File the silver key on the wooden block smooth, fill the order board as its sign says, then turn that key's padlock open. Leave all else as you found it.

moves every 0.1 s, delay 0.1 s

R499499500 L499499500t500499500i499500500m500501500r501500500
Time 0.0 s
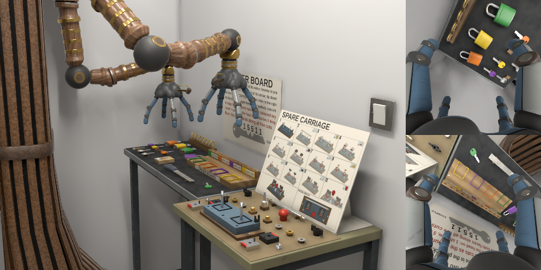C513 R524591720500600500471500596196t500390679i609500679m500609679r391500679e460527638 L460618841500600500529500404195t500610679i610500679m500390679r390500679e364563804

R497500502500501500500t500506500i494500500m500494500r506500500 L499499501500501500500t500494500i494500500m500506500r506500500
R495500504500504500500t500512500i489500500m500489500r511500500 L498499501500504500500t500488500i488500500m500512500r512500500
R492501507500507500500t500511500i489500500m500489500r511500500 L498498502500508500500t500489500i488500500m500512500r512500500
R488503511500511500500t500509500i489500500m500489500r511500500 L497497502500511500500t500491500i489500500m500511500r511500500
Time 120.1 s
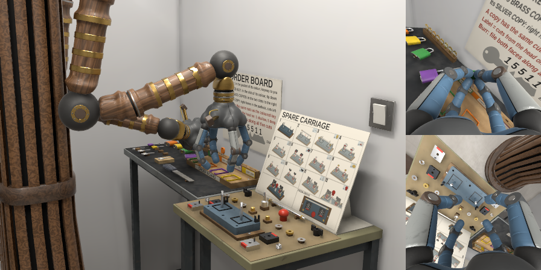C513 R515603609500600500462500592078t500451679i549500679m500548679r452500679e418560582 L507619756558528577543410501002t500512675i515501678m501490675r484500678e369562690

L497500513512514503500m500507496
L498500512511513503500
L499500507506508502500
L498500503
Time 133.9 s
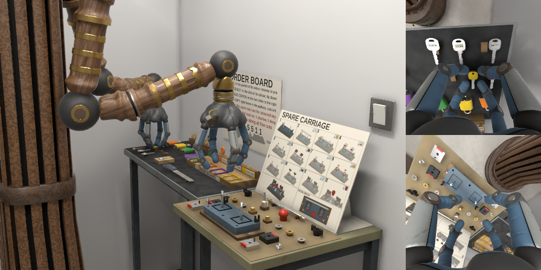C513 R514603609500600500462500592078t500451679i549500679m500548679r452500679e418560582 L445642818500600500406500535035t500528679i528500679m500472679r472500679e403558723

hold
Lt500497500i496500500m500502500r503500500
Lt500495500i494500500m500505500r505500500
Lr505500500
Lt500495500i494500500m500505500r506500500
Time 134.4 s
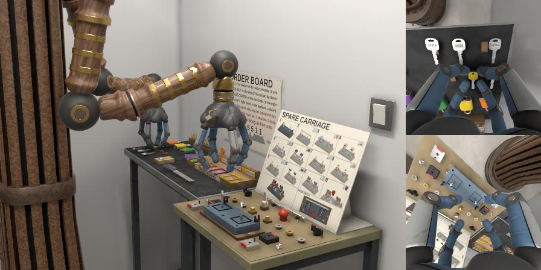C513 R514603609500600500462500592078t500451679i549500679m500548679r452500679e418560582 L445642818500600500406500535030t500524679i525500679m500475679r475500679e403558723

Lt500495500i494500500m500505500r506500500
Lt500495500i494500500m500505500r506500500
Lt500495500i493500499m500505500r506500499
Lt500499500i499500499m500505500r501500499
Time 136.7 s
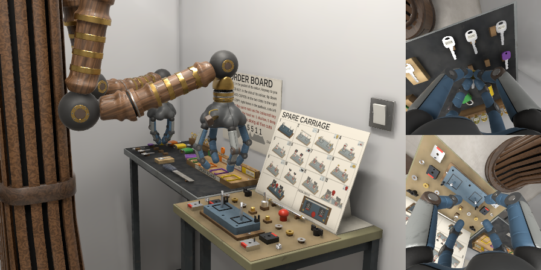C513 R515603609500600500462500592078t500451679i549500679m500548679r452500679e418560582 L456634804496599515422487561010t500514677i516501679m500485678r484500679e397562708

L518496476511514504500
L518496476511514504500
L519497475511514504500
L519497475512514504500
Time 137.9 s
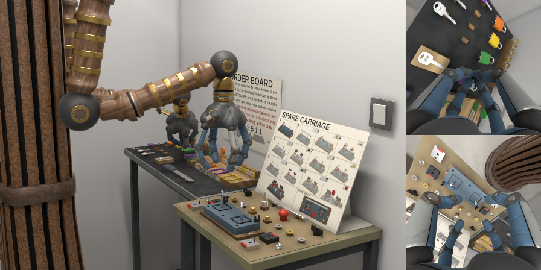C513 R515603609500600500462500592078t500451679i549500679m500548679r452500679e418560582 L482629775503577564477439575010t500514677i516501679m500485678r484500679e383563691

L518497476512514504500
L517496477512513504500
L517497477512513504500
L517497477511514504500
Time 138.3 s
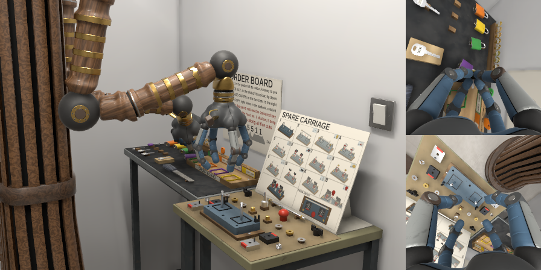C513 R515603609500600500462500592078t500451679i549500679m500548679r452500679e418560582 L490628765513565575496425566010t500514677i516501679m500485678r484500679e381563690

L517498476511514504500
L516497477512514504500
L517497477512514504500
L517497478511514504500
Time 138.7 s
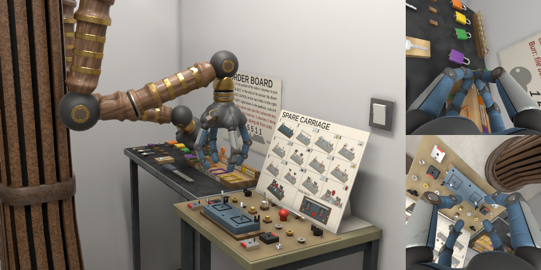C513 R515603609500600500462500592078t500451679i549500679m500548679r452500679e418560582 L498626755525552581514415551010t500514677i516501679m500485678r484500679e380563690

L517497478511514504500
L517497477512514504500
L516497478512514504500
L516497478511514504500
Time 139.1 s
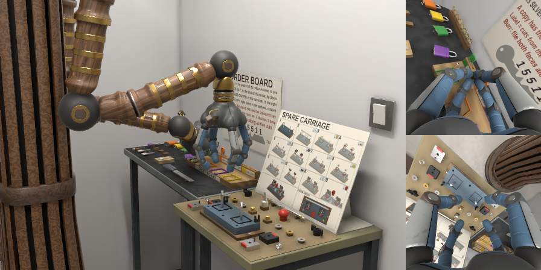C513 R515603609500600500462500592078t500451679i549500679m500548679r452500679e418560582 L507625745539540583529409530010t500514677i516501679m500485678r484500679e380563690

L517497478511514504500
L517497478512514504500
L517497479512514504500
L517497478511514504500
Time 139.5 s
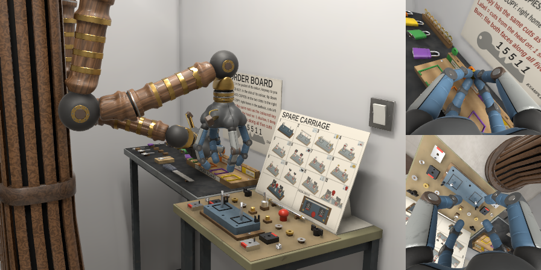C513 R515603609500600500462500592078t500451679i549500679m500548679r452500679e418560582 L514624737552530580538408510010t500514677i516501679m500485678r484500679e381563690

L516496479511514504500
L516496478511514504500
L516497479511514505500
L517497479511514504500
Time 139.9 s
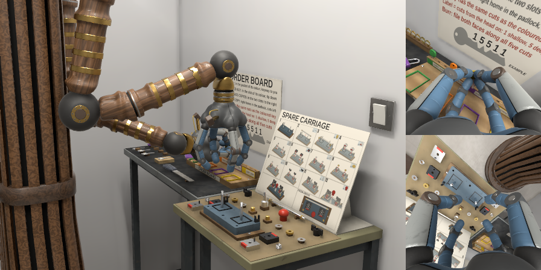C513 R515603609500600500462500592078t500451679i549500679m500548679r452500679e418560582 L524622726568520571544412483010t500514677i516501679m500485678r484500679e383563691

L517497479512515504500
L516496479512515504500
L516496480511514504500
L515496481510513504500
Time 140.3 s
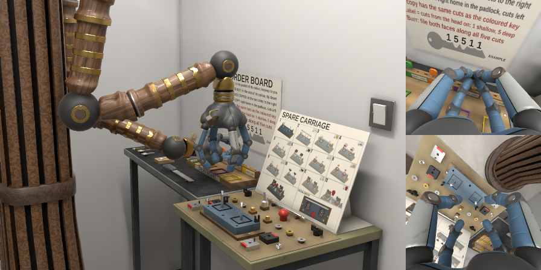C513 R515603609500600500462500592078t500451679i549500679m500548679r452500679e418560582 L532620716580514558544421458010t500514677i516501679m500485678r484500679e384563691

L514496483509511503500
L510497488507508502500
L505498493505506501500
L501500496
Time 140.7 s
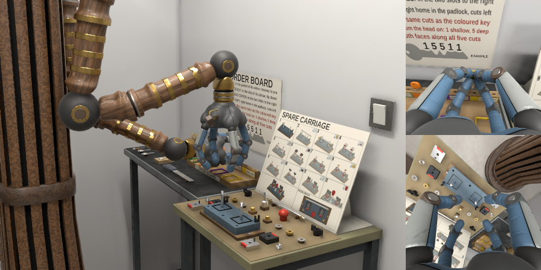C513 R515603609500600500462500592078t500451679i549500679m500548679r452500679e418560582 L538619709587511547540429443010t500514677i516501679m500485678r484500679e385563692

L499500499
hold
hold
L499499500
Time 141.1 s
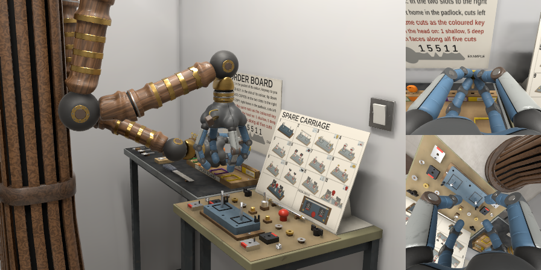C513 R515603609500600500462500592078t500451679i549500679m500548679r452500679e418560582 L538619708588511546539429441010t500514677i516501679m500485678r484500679e385563692

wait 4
L498499501
hold
L499499501
hold
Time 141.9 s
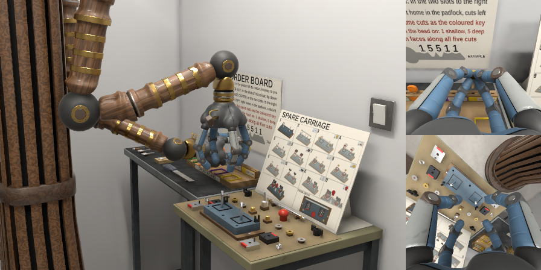C513 R515603609500600500462500592078t500451679i549500679m500548679r452500679e418560582 L538619709588511546539429441010t500514677i516501679m500485678r484500679e385563692

hold
L499506501
L500512501
L500514501
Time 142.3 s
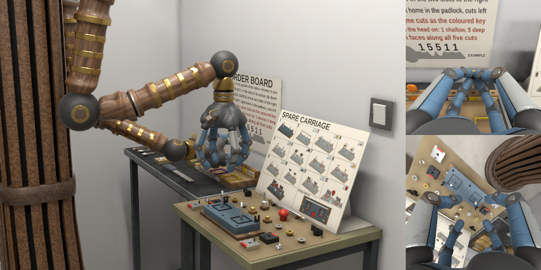C513 R515603609500600500462500592078t500451679i549500679m500548679r452500679e418560582 L538622709588511546539429441010t500514677i516501679m500485678r484500679e387563692

L500513501
L499509500
L498505499
hold
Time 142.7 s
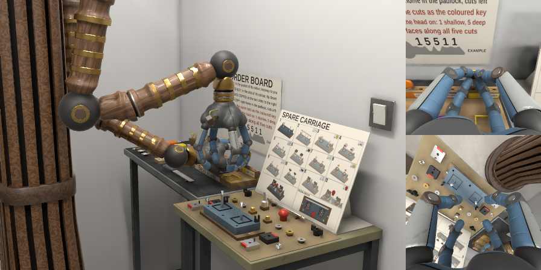C513 R515603609500600500462500592078t500451679i549500679m500548679r452500679e418560582 L539625709588510546539429441010t500515678i516502679m501486677r485501678e390563692

hold
hold
L497500500
L497497500
L498491500
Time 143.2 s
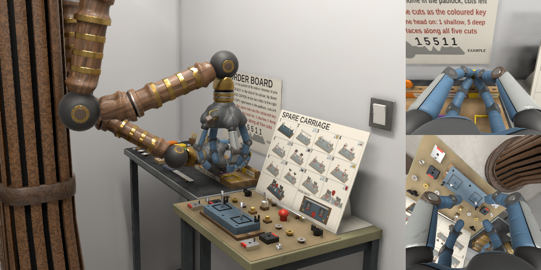C513 R515603609500600500462500592078t500451679i549500679m500548679r452500679e418560582 L539625709588510546539429441010t500515678i516502679m501486677r485501678e389563692

L499486500
L499487500
L499490500
hold
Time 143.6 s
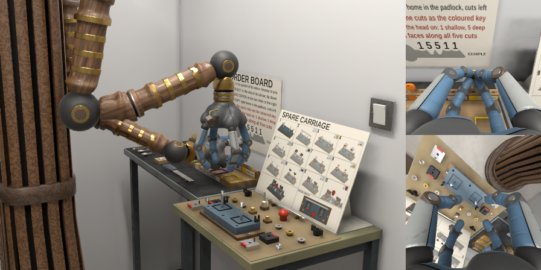C513 R515603609500600500462500592078t500451679i549500679m500548679r452500679e418560582 L539621709588511546539429441010t500515678i516502679m501486677r485500678e386563692

hold
hold
hold
hold
L499504500499500499500
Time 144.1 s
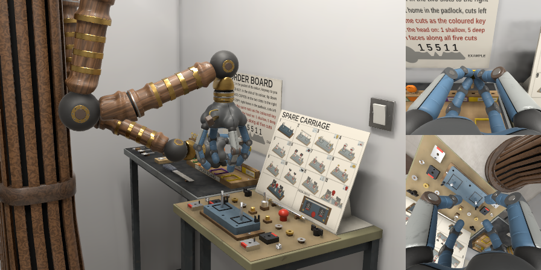C513 R515603609500600500462500592078t500451679i549500679m500548679r452500679e418560582 L539620709588511546539429441010t500515678i516502679m501486677r485500678e386563692

L499510500498500498500
L499512500498500498500
L499510499498500499500
L499508499
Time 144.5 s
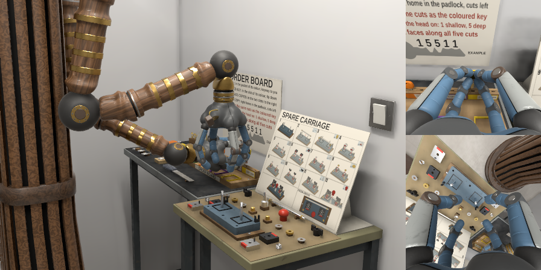C513 R515603609500600500462500592078t500451679i549500679m500548679r452500679e418560582 L539624709588510546538427443010t500515678i516502679m501486677r485500678e389563692

L498505499
L498503500
hold
hold
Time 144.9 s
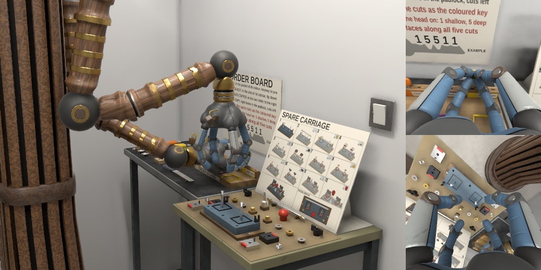C513 R515603609500600500462500592078t500451679i549500679m500548679r452500679e418560582 L539625709588510546537427443010t500515678i516503679m502486677r485500678e390563692

L498500501
L498496501
L498490500
L498485500
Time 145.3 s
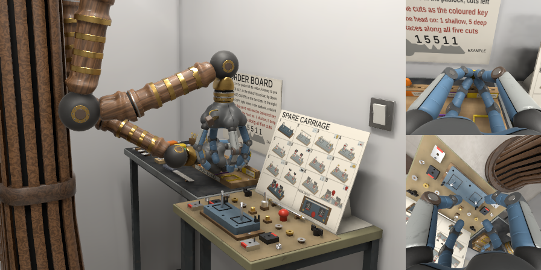C513 R515603609500600500462500592078t500451679i549500679m500548679r452500679e418560582 L539624709588510546538427443010t500515678i516502679m502486677r485500678e388563692

L498487500
L499491500
L499496500
hold
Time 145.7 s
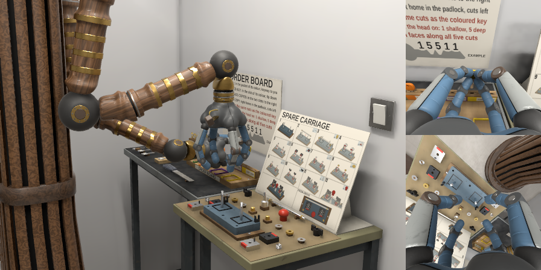C513 R515603609500600500462500592078t500451679i549500679m500548679r452500679e418560582 L539620709588511546538427444010t500515678i516502679m502486677r485500678e386563692

hold
hold
L499499500
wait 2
L498505500499500499500
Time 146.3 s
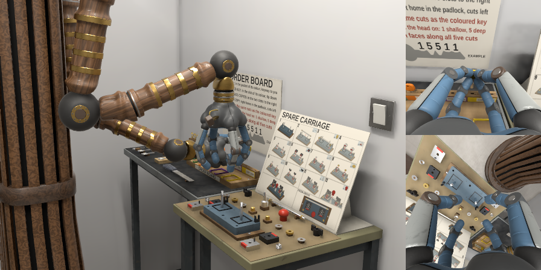C513 R515603609500600500462500592078t500451679i549500679m500548679r452500679e418560582 L539620709588510546538427443010t500515678i516502679m502486677r485500678e386563692

L498510500498500499500
L498512500
L498511499
L498508499499499500500
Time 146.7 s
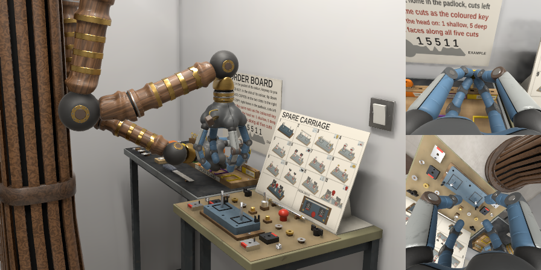C513 R515603609500600500462500592078t500451679i549500679m500548679r452500679e418560582 L538624709588510545537425445010t500515678i516502679m502486677r485500678e388563692

L498505500
hold
hold
hold
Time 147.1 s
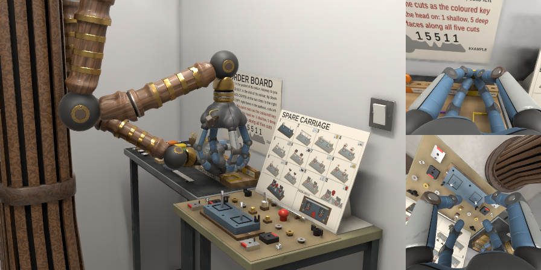C513 R515603609500600500462500592078t500451679i549500679m500548679r452500679e418560582 L538626709588511546538425446010t500515678i516502679m502486677r485500678e390563692

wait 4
L498503500
L498506500
L498506500
L498504500t500488493r520500488
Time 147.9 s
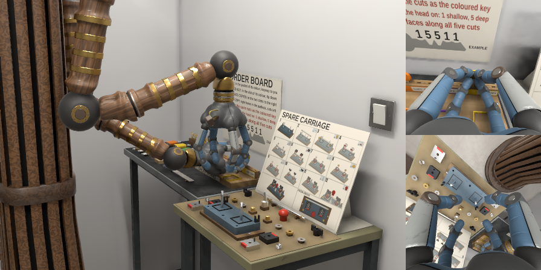C513 R515603609500600500462500592078t500451679i549500679m500548679r452500679e418560582 L538628709588511546538425446010t500515678i516502679m501486678r485500678e390563692

L498503500t500493496i486498491m499510493r512500492
Lt500504499i500498496m499498498r499500497
Lt500511501i509498499m499486503r489500500
Lt500513502i511499500m499481506r488500501
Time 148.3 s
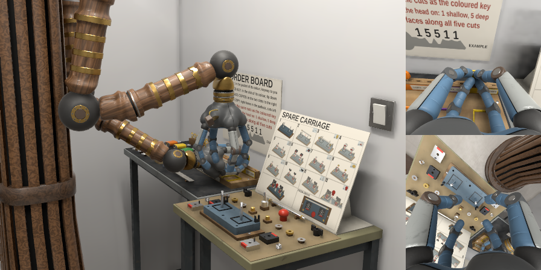C513 R515603609500600500462500592078t500451679i549500679m500548679r452500679e418560582 L537629708588511546538425445005t500515676i516501677m500490673r484500677e391563693

Li511499502m500487504r488500502
Lt500503501i506500501m500493502r495500501
Li502500500m500494502
hold
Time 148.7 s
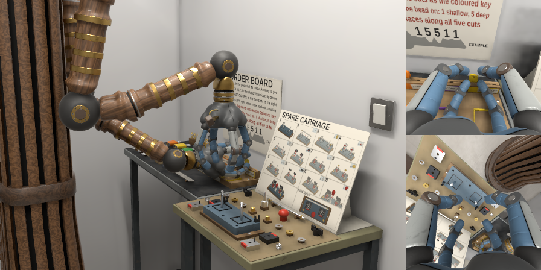C513 R515603609500600500462500592078t500451679i549500679m500548679r452500679e418560582 L538629709588511546538425446032t500527679i527500678m500475678r473500679e391563693

Lm499495502
Li500500501
Lm499495502
hold
L499499500m499494503
L497498499
L493495498m499494503r501500500
L488488496
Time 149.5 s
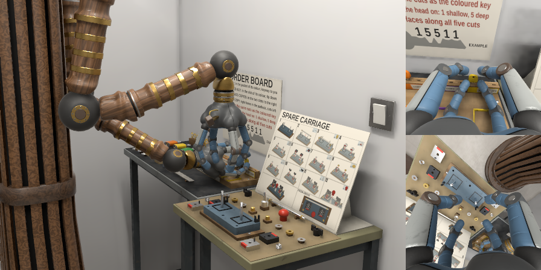C513 R515603609500600500462500592078t500451679i549500679m500548679r452500679e418560582 L537629708588511546538425446035t500527679i527500679m500472680r473500679e389563692

L484482496499499499500m499500500
L482480500496496498500m500503499
L481482506494494498500t500502500i501500500m500502498r498500500
L481489515492491497500
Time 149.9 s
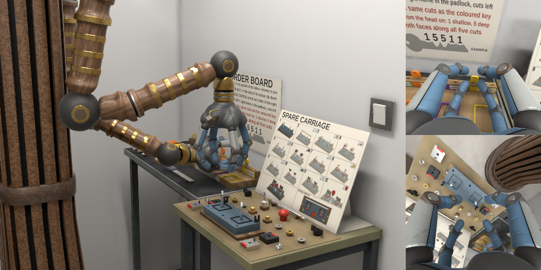C513 R515603609500600500462500592078t500451679i549500679m500548679r452500679e418560582 L531623707587512548539423449037t500527679i527500679m499470681r473500679e381563691

L481496521490487496500
L482500524489486496500i501500500
L482500524489486496500
L481501525488486495500
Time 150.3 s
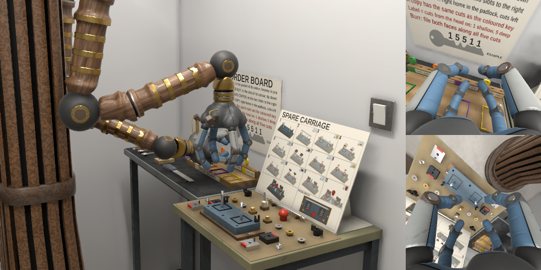C513 R515603609500600500462500592078t500451679i549500679m500548679r452500679e418560582 L522620718577517561542414471038t500529679i528500679m499471679r472500679e375563690

L480501525488485495500
L480501524489485496500
L481500524489486496500
L482501525488486496500e498499494
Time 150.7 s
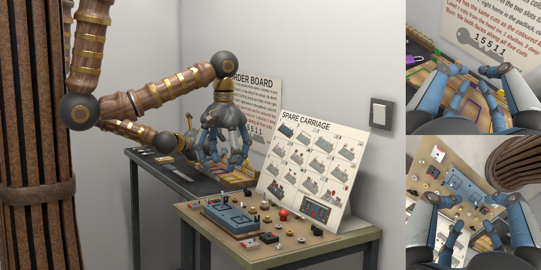C513 R515603609500600500462500592078t500451679i549500679m500548679r452500679e418560582 L514621727566523572540409492038t500529679i529500679m499471679r471500679e374562689

L482500526488485496500
L481500526488485496500
L481501525489486496500
L481501525489486496500
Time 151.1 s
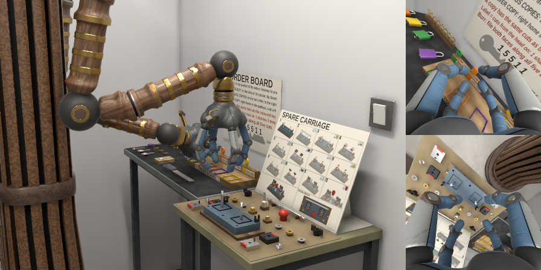C513 R515603609500600500462500592078t500451679i549500679m500548679r452500679e418560582 L505622740550535580532407520038t500529679i529500679m499471679r471500679e372562687

L481500526488486496500
L481500526488486496500
L481500526488485496500
L482500526488485496500
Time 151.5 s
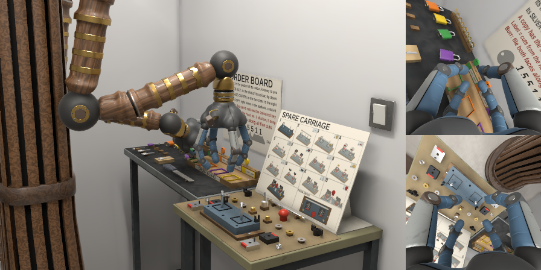C513 R515603609500600500462500592078t500451679i549500679m500548679r452500679e418560582 L496623752535547581519412542038t500529679i529500679m499471679r471500679e372562686

L482500526489486496500
L481500526489486496500
L480500526488486496500
L481500526488486496500
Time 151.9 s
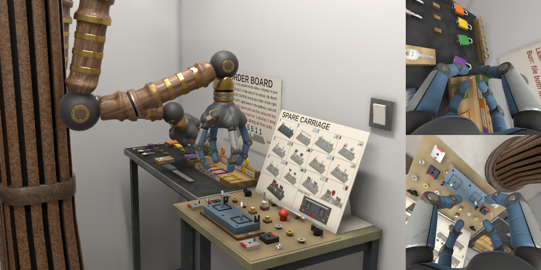C513 R515603609500600500462500592078t500451679i549500679m500548679r452500679e418560582 L489624762523557579505419558038t500529679i529500679m499471679r471500679e373562686

L481500526488486497500
L481500526488486496500
L481501526488486496500
L481500527488486496500
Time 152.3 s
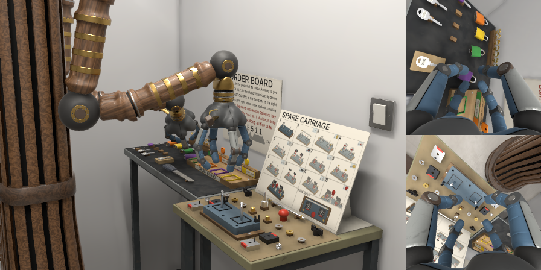C513 R515603609500600500462500592078t500451679i549500679m500548679r452500679e418560582 L481625773511570570486431571038t500529679i529500679m499471679r471500679e376562687

L481500527488486496500
L481500526488486496500
L480500527488486496500
L480501527488486496500
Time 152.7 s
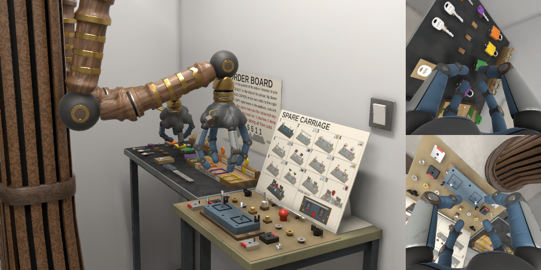C513 R515603609500600500462500592078t500451679i549500679m500548679r452500679e418560582 L471626786501583556464448577038t500529679i529500679m499471679r471500679e383563691

L481500527488486496500
L480500526488486497500
L480501527488486496500
L480501527488486496500
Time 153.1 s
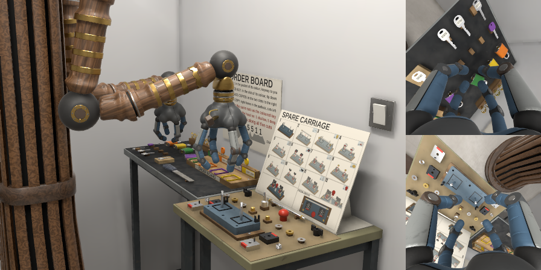C513 R515603609500600500462500592078t500451679i549500679m500548679r452500679e418560582 L463627797496592540445465576038t500529679i529500679m499471679r471500679e390563699

L480500526488486496500
L480500526488486496500
L480501527488486496500
L480500527488486496500
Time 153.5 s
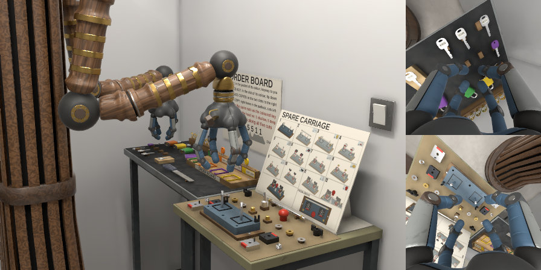C513 R515603609500600500462500592078t500451679i549500679m500548679r452500679e418560582 L454628808496598522428482567038t500529679i529500679m499471679r471500679e397561710

L480500527489486496500
L479501527491485497500
L479501526493484498500
L480500524495484498500
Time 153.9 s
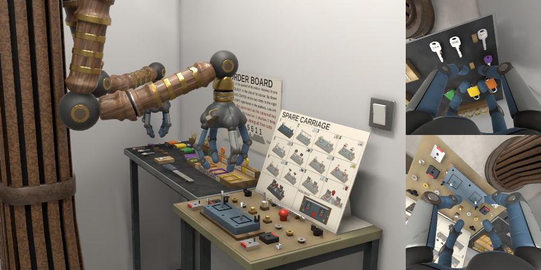C513 R514603609500600500462500592078t500451679i549500679m500548679r452500679e418560582 L445629820498600506414496550038t500529679i529500679m499471679r471500679e403558723

L483500522497485498500
L488500516498489499500
L492499510499493500500
L496498504
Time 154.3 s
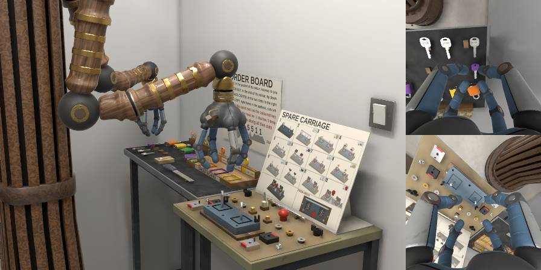C513 R514603609500600500462500592078t500451679i549500679m500548679r452500679e417560582 L440630828500600500406500534038t500529679i529500679m499471679r471500679e405556730

hold
hold
hold
hold
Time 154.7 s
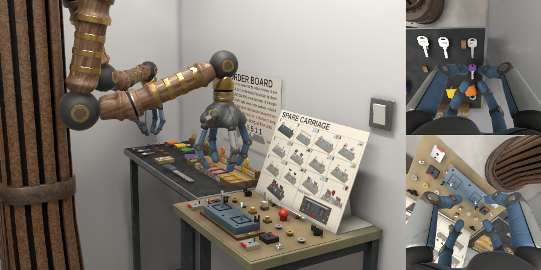C513 R514603609500600500462500592078t500451679i549500679m500548679r452500679e417560582 L439629830500600500405500531038t500529679i529500679m499471679r471500679e405555731

hold
hold
L500499497
hold
L500498498
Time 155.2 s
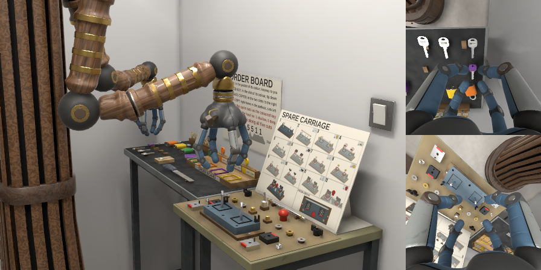C513 R514603609500600500462500592078t500451679i549500679m500548679r452500679e418560582 L439630829500600500405500532038t500529679i529500679m499471679r471500679e405556730

hold
hold
L500504499t500499500i498500500m501501500r501500500
L500509499i499500500
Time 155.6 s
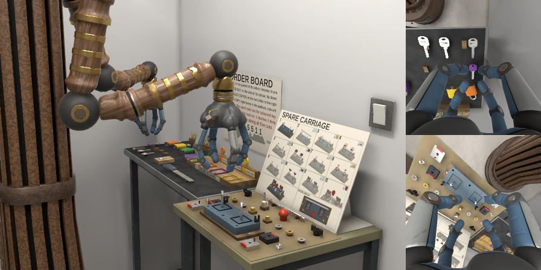C513 R514603609500600500462500592078t500451679i549500679m500548679r452500679e418560582 L439630829500600500405500532038t500529679i528500679m500471679r471500679e405555731

L500516499
L501520499
L501520499500501500500
L500516499
